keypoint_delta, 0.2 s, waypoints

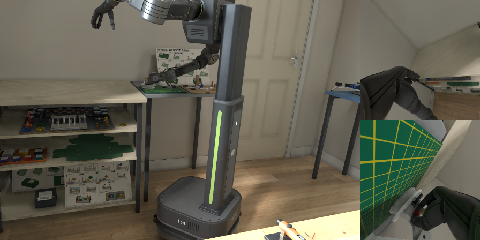R -175 345 2023, -28 21 94, -93 20 -32, 9, tips 14 24 104, 13 53 106, 6 38 53, -8 36 47, -18 35 43. L -344 10 1434, 0 100 0, 87 0 -50, 81, tips 13 10 103, 18 -89 104, 3 -90 105, -11 -90 102, -24 -88 86. Base. Camera 1205, 2 29 96, 100 -6 0

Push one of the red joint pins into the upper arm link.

R500500500504499501496501498t499500500i500502500m500498503r500498502l500499502 L500500500500500500500500501 B500500500
